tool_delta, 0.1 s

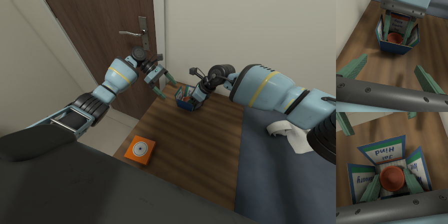R 102 421 394, -42 88 22, 47 0 88, 52. L 6 389 445, 70 61 -36, -47 1 -88, 110. Base. Camera 446, 0 80 61, 100 0 0

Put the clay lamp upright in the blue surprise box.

R500500500500500500515 B500500500
